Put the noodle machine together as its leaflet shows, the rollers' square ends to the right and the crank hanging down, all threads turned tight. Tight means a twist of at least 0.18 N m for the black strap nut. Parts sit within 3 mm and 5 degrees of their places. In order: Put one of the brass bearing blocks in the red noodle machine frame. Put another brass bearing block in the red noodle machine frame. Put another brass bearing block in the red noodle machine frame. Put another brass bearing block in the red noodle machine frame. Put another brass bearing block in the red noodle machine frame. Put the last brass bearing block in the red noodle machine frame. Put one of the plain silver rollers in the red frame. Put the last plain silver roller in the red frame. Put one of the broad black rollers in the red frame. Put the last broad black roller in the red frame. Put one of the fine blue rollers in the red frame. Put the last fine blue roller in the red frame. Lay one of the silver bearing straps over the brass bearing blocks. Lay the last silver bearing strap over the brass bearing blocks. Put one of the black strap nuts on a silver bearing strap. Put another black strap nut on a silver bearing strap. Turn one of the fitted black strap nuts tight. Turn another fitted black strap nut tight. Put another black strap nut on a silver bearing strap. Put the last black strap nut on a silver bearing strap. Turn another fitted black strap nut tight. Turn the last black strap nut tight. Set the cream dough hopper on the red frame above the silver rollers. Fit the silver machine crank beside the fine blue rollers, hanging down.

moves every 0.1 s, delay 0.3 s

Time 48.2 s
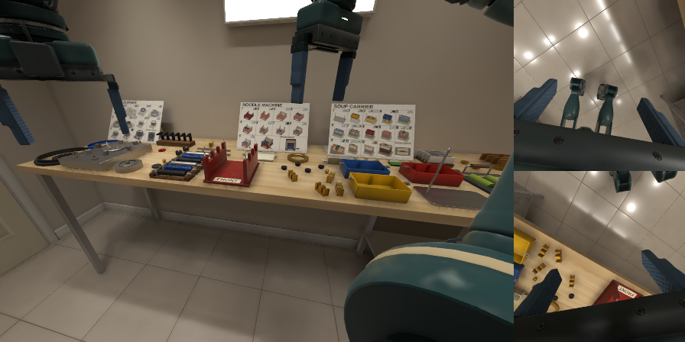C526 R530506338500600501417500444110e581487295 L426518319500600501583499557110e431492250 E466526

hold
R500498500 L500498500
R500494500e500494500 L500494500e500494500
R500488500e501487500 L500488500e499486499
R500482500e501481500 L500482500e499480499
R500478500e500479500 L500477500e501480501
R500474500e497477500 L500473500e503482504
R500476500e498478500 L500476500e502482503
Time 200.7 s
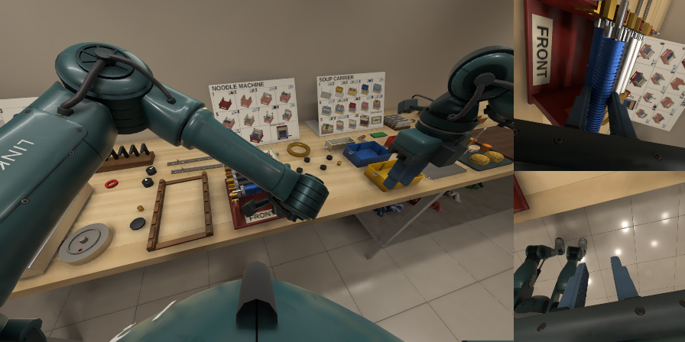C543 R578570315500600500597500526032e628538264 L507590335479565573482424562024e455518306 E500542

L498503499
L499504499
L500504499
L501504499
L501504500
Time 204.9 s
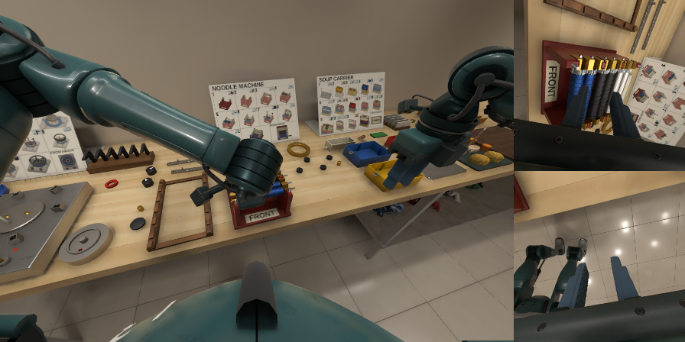C543 R578570315499600500597501526032e628538264 L487578325483579559478439576030e430511304 E500542

L448493493485499497500
L449493493485499497500
L448493494485500496500
L448492494485500496500
L448492493485499497500
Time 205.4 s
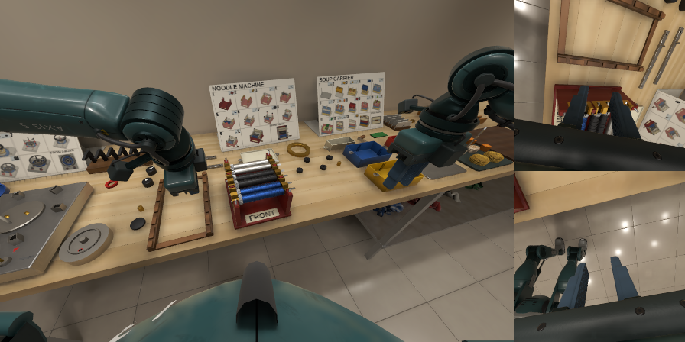C543 R578570315499600500597501526032e628538264 L456575320491594532474467591030e389516284 E500542

L452493493486500497500
L458494494488500497500
L467495496491500498500e491503482
L478496498494500500500e495501490
L487497499496500500500e498501496
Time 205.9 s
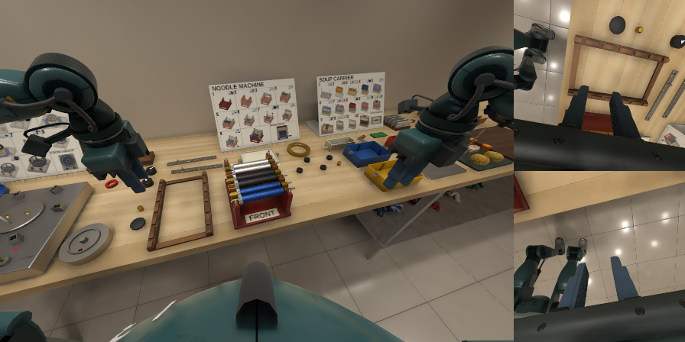C543 R578570315499600500597501526032e628538264 L431571317498600508472491596030e375524267 E500542

L495500499
hold
hold
hold
B501499500
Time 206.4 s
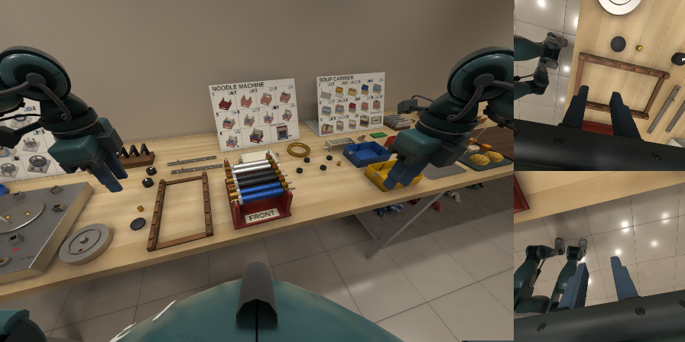C543 R578570315500600500597500526032e628538264 L423570315500600500472500596030e372526262 E500542

B503497502
B505493504
B509488506
B512484508
B515480510
B518477511
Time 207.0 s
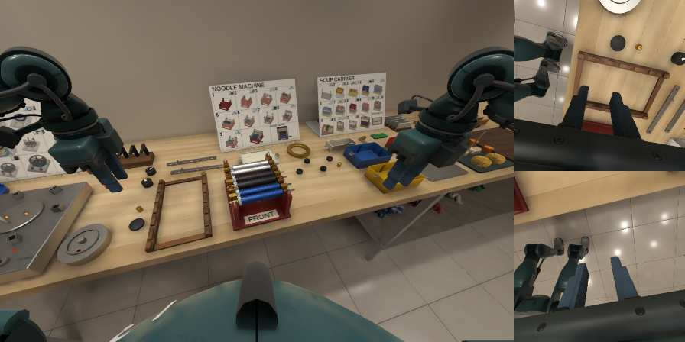C543 R578570315500600500597500526032e628538265 L423570316500600500472500596030e372526262 E500542

B521474513
B523471515
B525468516
B526466517
B527464518
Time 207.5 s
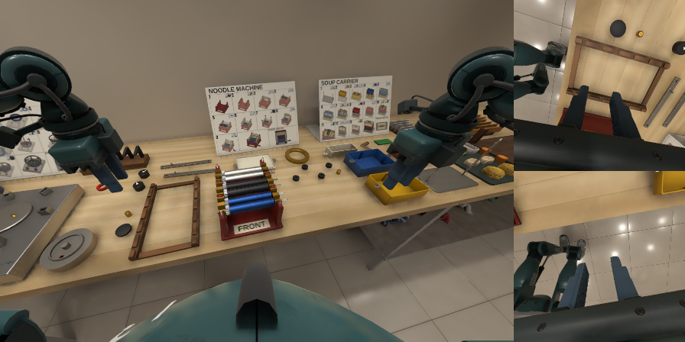C543 R578570315500600500597500526032e627538262 L423570315500600500472500596030e371526261 E500542

B528463518
B529463518
B530463519
B530463519
B529464519
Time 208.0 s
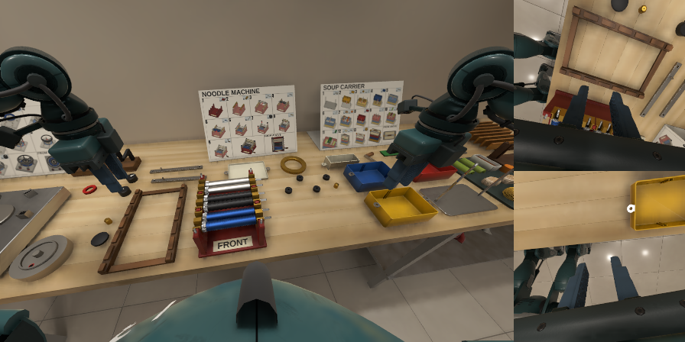C543 R578570315500600500597500526032e626538262 L423570315500600500472500596030e370526261 E500542

B527465518
B526466517
B525468516
B523471515
B521473513
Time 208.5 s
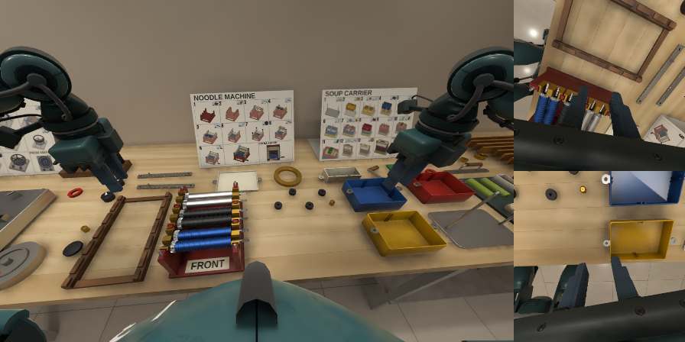C543 R578570315500600500597500526032e628538265 L423570316500600500472500596030e372526262 E500542

B518476512
B515480510
B513484508
B510487506
B506492505
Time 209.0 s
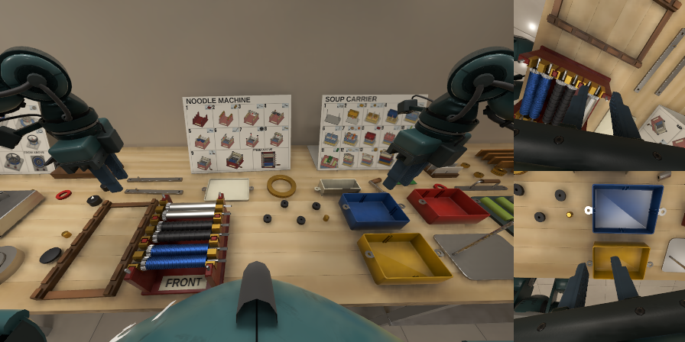C543 R577570315499600500597501526032e627538263 L423570315500600500472500596030e371526261 E500542

B503496502
hold
hold
hold
L499500501500499500504
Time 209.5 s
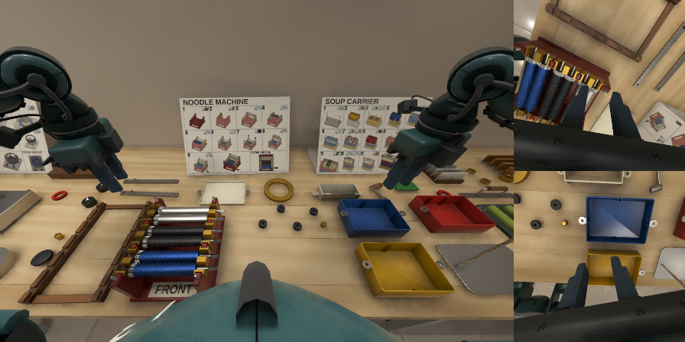C543 R578570315499600500597501526032e628539265 L423570315500600500472500596030e372526262 E500542

L496502506500491500500
L492505512500482500500
L486508519500470500500
L481509525500461500500
L479510528501456500500
L479511529501454501500e505498510
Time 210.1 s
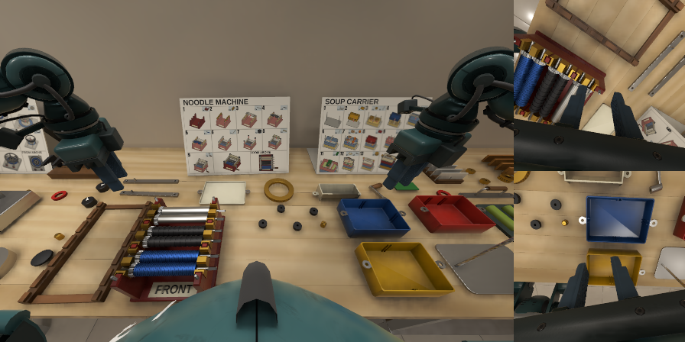C543 R578570315500600500597500526032e628538264 L421571318500600500460500591034e372526263 E500542

L479512529500454501500e506496511
L479511529501455500500
L479511529501454500500
L479511529500455501500
L479511529500455501500
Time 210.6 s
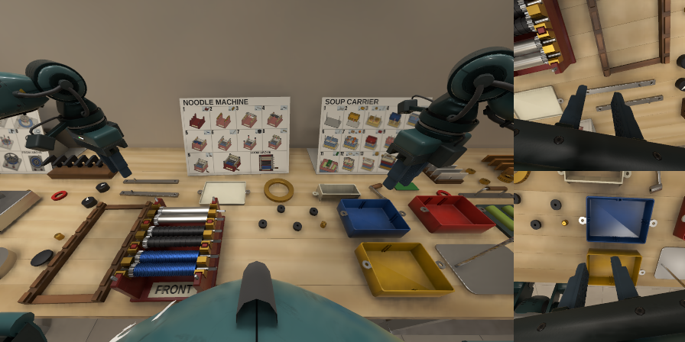C543 R578570315500600500597500526032e628538264 L410577333500600499406500534034e375526268 E500542

L479511529501455501500
L479511529501454501500e514499519
L479511529501454500500
L479510529501455501500
L480511528500457501500
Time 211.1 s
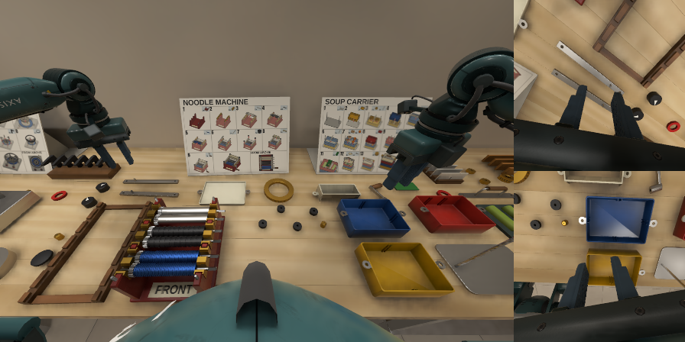C543 R578570315500600500597500526032e628539264 L397583350500600499418500443034e382527279 E500542

L483509524500462501500
L487507520501469500500
L490505514501478500500
L493504509501486501500
L497502504500493501500
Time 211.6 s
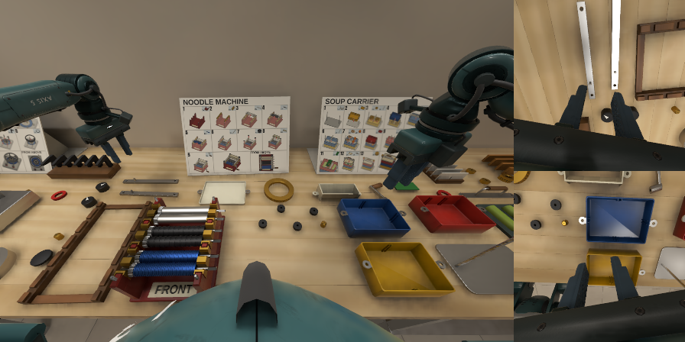C543 R578570315500600500597500526032e628538264 L386588364500600499482499402034e392530291 E500542

hold
hold
hold
L505509501
L512520501
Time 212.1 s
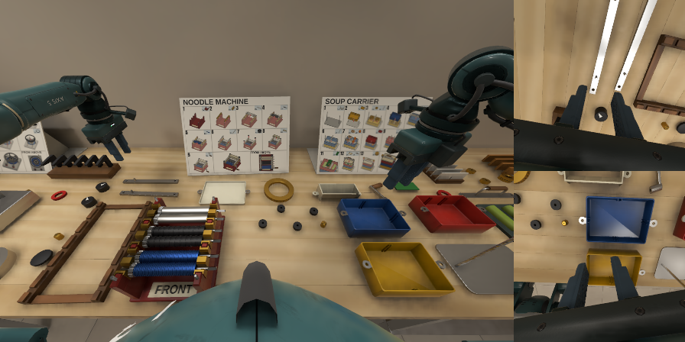C543 R578570315500600500597500526032e628538264 L384590368500600500501500400034e396531294 E500542

L520533501
L522540501501500499500
L518542501
L510538501
L505535501
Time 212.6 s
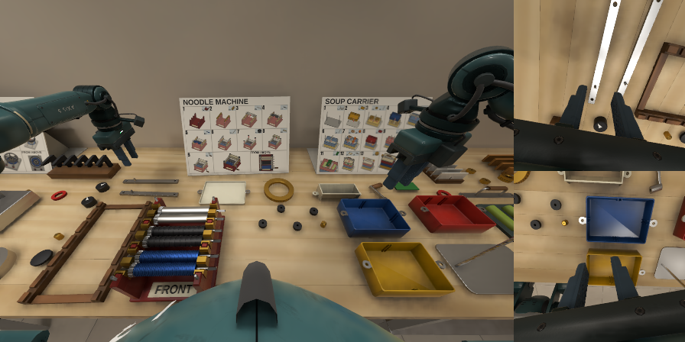C543 R578570315500600500597500526032e628538264 L390600368500600500501500400034e395536294 E500542

L502530500
L501523500
L500515500
L500507500
hold
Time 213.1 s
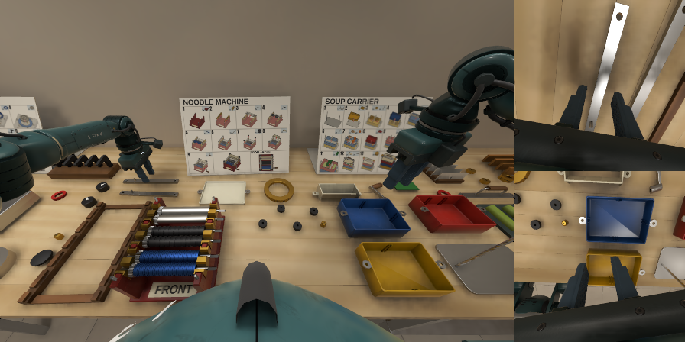C543 R578570315500600500597500526032e628538264 L394619369500600500501500400034e398545296 E500542

hold
L499500500500500500466
hold
hold
hold
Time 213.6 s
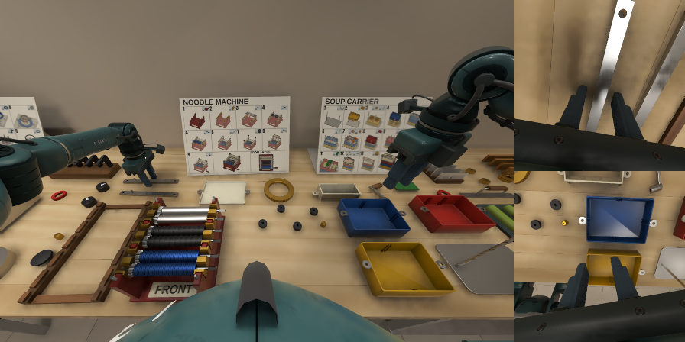C543 R578570315500600500597500526032e628538264 L394622369500600501501501400030e399546297 E500542

hold
hold
L501498500
L501489500
L500477500
L500463500
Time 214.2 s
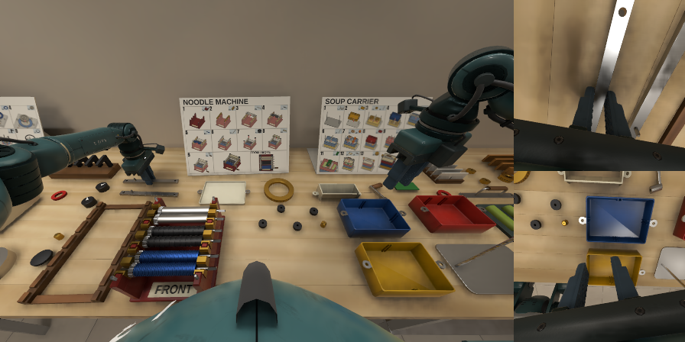C543 R578570315500600500597500526032e628538264 L394622369500600500501500400015e399546297 E500542

L499454500e495473497
L500455501e497475496
L500462500
L500473500
L500482501
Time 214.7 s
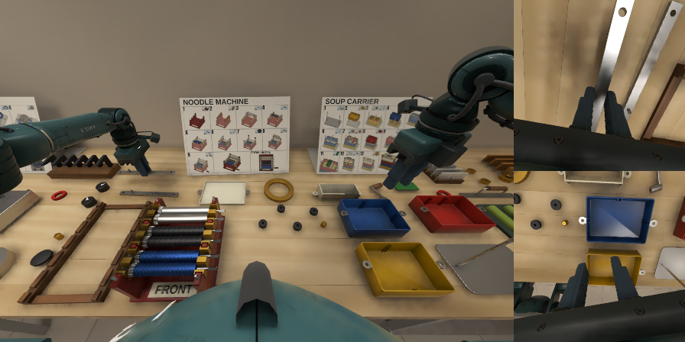C543 R578570315500600500597500526032e628539264 L394606369500600501501501400015e396536295 E500542

L500491500
hold
hold
L500500500
L501499500500501501500
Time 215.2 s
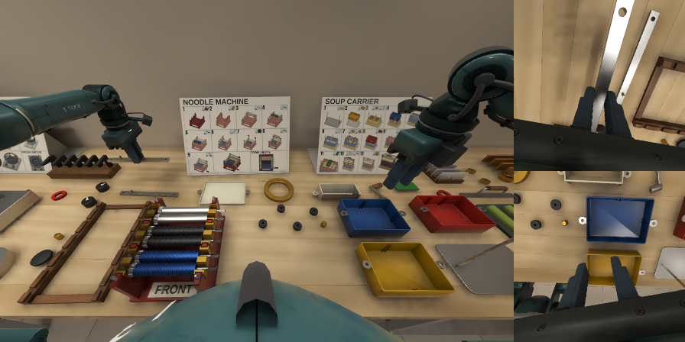C543 R578570315500600500597500526032e628538264 L394595369501600500501500400015e395532294 E500542

L502494496500503501500
L505490491500505500500
L509490481500511500500
L515494471500519500500
L519495462500525500500
L523495456499529499500
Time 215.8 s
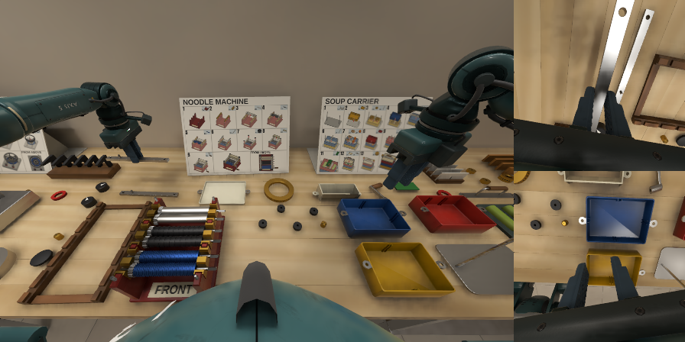C543 R578570315500600500597500526032e628538264 L396592366500600501494501400015e391529290 E500542

L524494454499529499500
L524494453499530500500
L525495452499531500500
L525495453499531499500e486500475
L524495454499530500500e488500477
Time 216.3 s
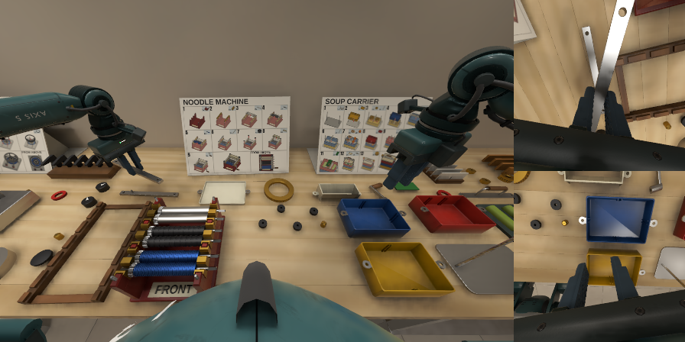C543 R578570315499600500597501526032e628538264 L406590347500600501453501412015e380527277 E500542

L524495453499530500500e490502479
L524495453499530500500
L523495455499529500500
L520496460499526500500
L517497467498522499500
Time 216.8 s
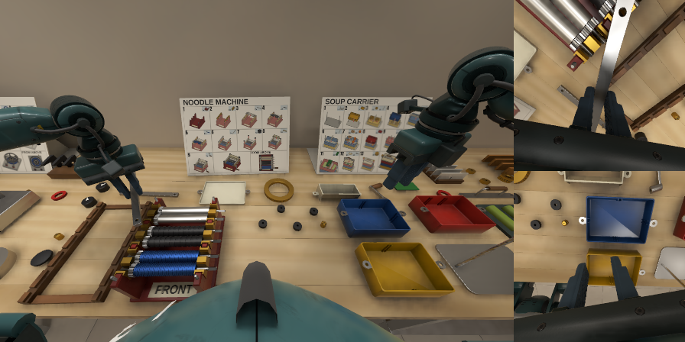C543 R578570315500600500597501526032e628538264 L420588319499600501410500457015e371529261 E500542

L512497477499515499500
L508498485499510500500
L504499493
hold
hold
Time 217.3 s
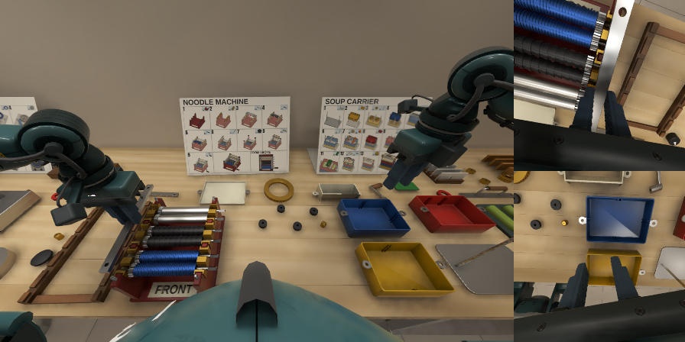C543 R578570315500600500597500526032e628538264 L429586302500600500400500494015e369530257 E500542

hold
L500500500
L501502500501500500500
L501504500
L501505500
L501505499500500499500
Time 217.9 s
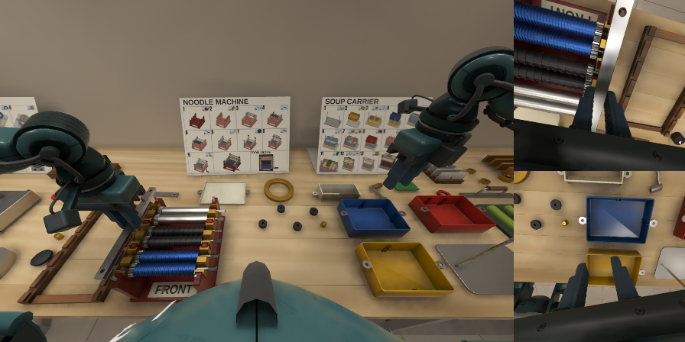C543 R578570315500600500597500526032e628538264 L430587300500600500400500498015e369530257 E500542

L501505499
L501504500
L501504500
L500505500
L500505499
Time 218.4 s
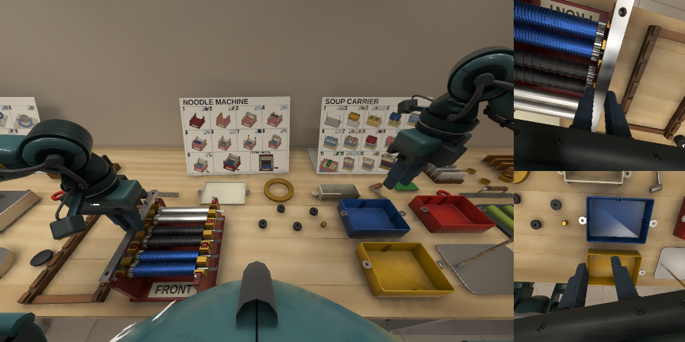C543 R578570315500600500597500526032e628538264 L431590300501600501400501498015e369531257 E500542

L500499500
hold
hold
hold
hold
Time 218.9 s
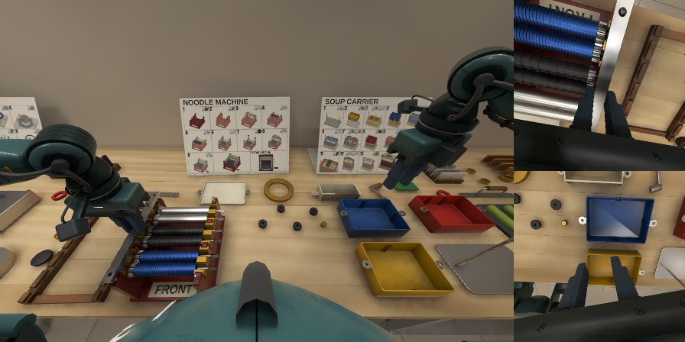C543 R578570315500600500597500526032e628538264 L431591300500600500400500498015e369532257 E500542

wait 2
L500500499
L500502499
L500503500
hold
L500501501501500500500
L500501501
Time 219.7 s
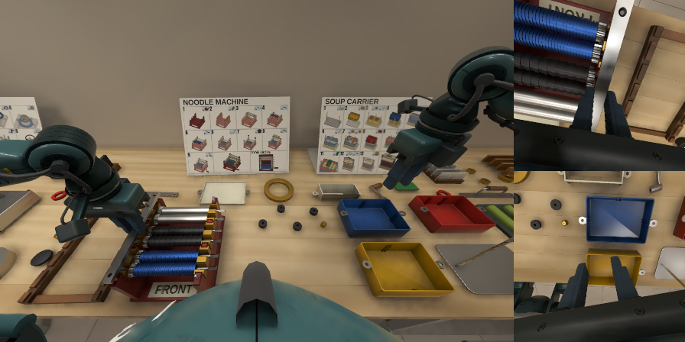C543 R578570315500600500597500526032e628538265 L431591300500600500400500498015e369532257 E500542

L500502501
L500502501
L500502501
L500502501
L500502501
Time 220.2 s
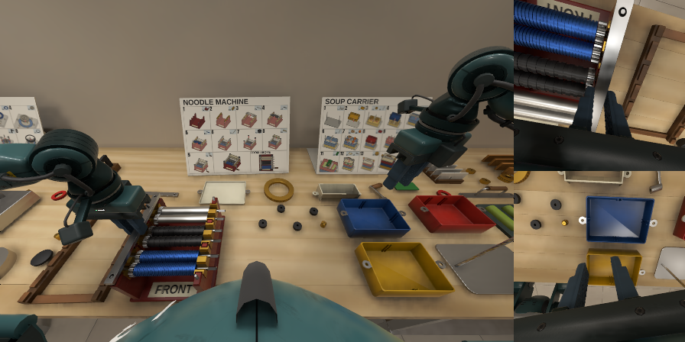C543 R578570315500600500597500526032e628538264 L431593300500600501400500498015e369532257 E500542

L500502501
hold
L500501501
L500502501
L500502501
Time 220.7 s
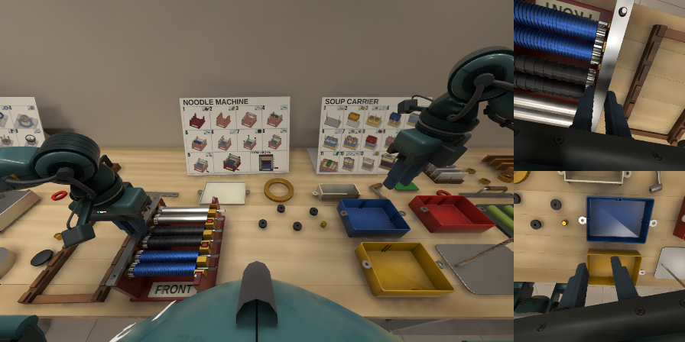C543 R578570315500600500597500526032e628538265 L431594300500600501400500498015e369533257 E500542

L500502501
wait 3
L500502501
L501502501
L500502500
hold
L499502501
hold
hold
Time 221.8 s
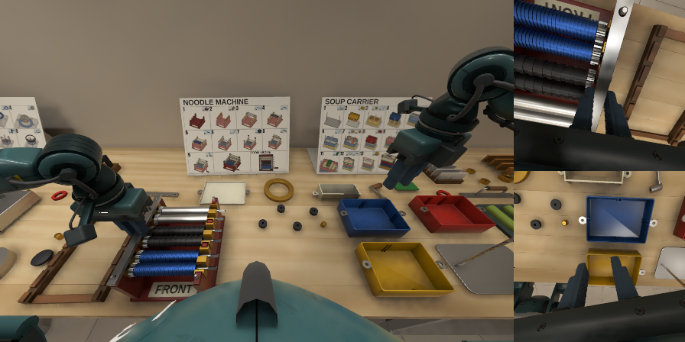C543 R578570315500600500597500526032e628538264 L431595300500600501400500498015e369533257 E500542

L500502502
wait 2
L501502502
hold
L502502502
L502502501
L502502500
hold
L501502499
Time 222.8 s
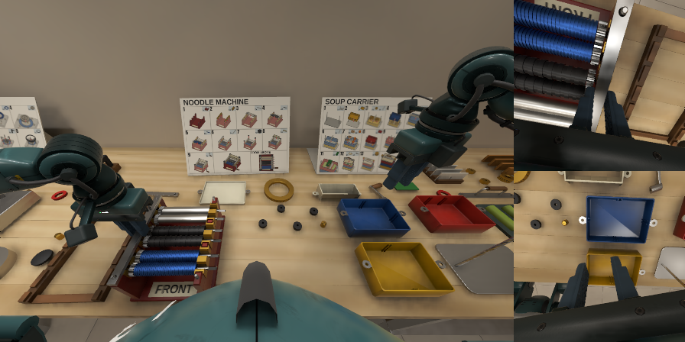C543 R578570315500600500597500526032e628538265 L431595300500600501400500498015e369533258 E500542

hold
L500502498
hold
L499502499
L498502499
L497502499
L498502500
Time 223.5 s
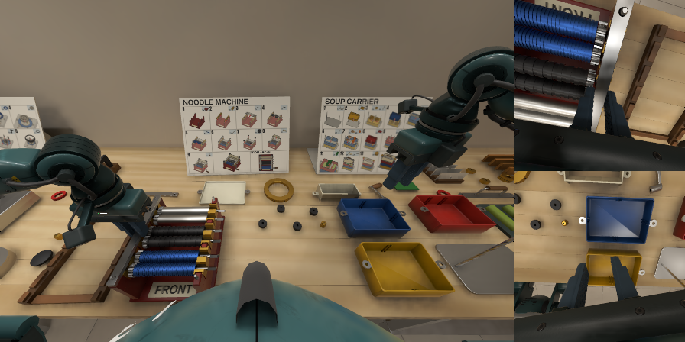C543 R577570315499600500597500526032e628538264 L431595299500600501400500498015e369533257 E500542

L498502501
L499502502
L499502503
L499502504
L500503504
L501502504
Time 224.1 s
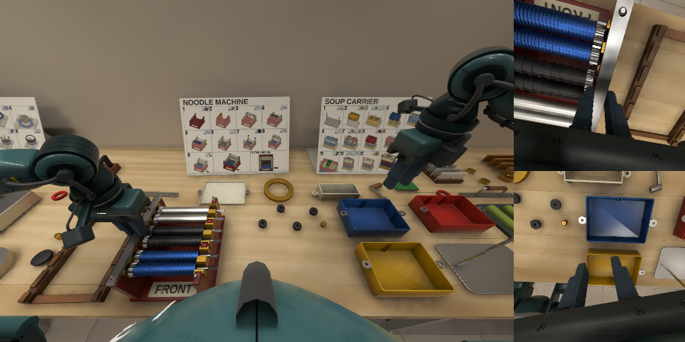C543 R577570315499600500597501526032e628538265 L430595300501600501400501498015e369533257 E500542

L502502505
hold
L502502504
L501502503
L500501501
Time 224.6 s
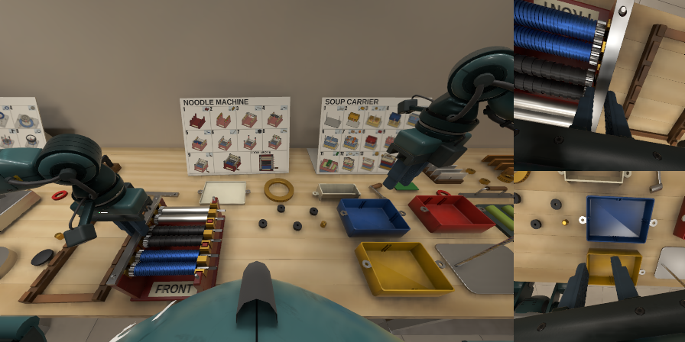C543 R578570315500600500597500526032e628539265 L431595300500600501400500498015e369533258 E500542

L499501499
L499502498
L499502497
hold
hold
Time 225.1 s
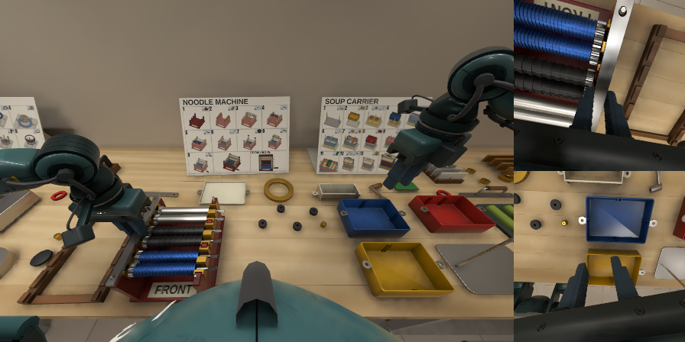C543 R577570315499600500597501526032e628538264 L430595299500600501400501498015e369533256 E500542

L499502499
L500502499
L500502498
hold
L501503497
L501503496
L502502495
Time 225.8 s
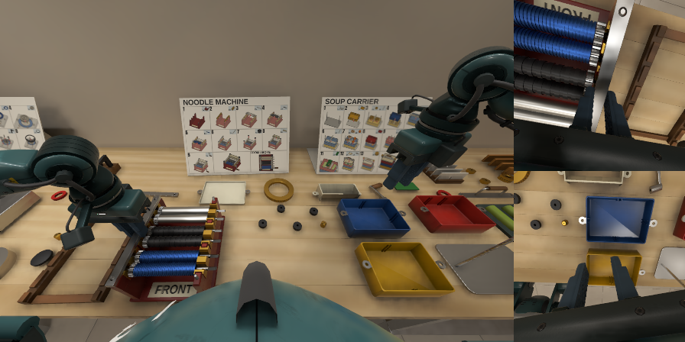C543 R578570315500600500597500526032e628538264 L430595299500600501400500498015e369533256 E500542

L502502494
L502503493
hold
L500503495498501500500
L500503497
L500504497
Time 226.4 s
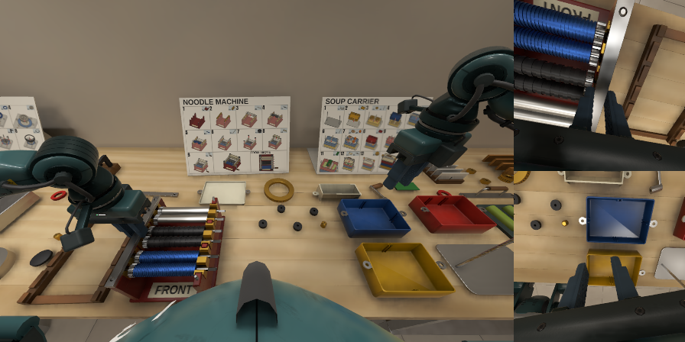C543 R578570315500600500597500526032e628538264 L431595299500600502400500498015e369533256 E500542

hold
L499503496499501500500
L499501494
L499500493
L499501492
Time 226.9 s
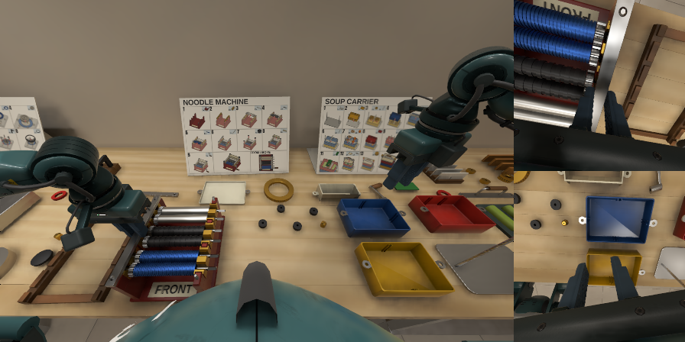C543 R577570315499600500597500526032e628538264 L430595299500600503400500498015e369534256 E500542

L499502492498500501500
L499503492498499501500
hold
L499503494
L500504497
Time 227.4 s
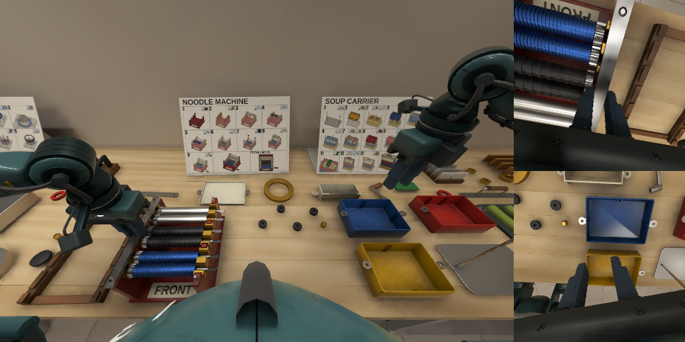C543 R577570315499600500597501526032e628538264 L430595299500600503400500498015e368534255 E500542

L500504499498501500500
L500503500498502500500
L500503501
hold
L500503501499499500500
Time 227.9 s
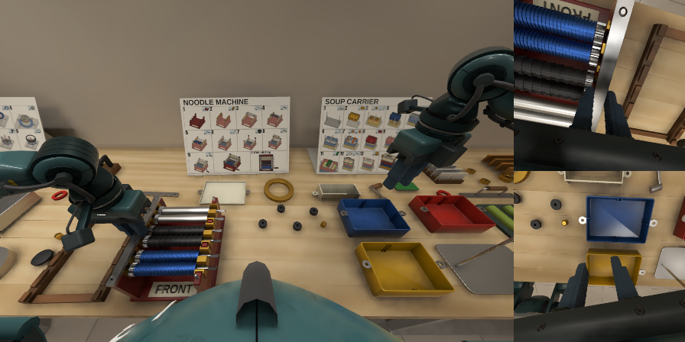C543 R577570315500600500597500526032e628538265 L430595299500600503400500498015e369534256 E500542

L500502500499498500500
L500502500499497500500
L499502499
L497502499
hold
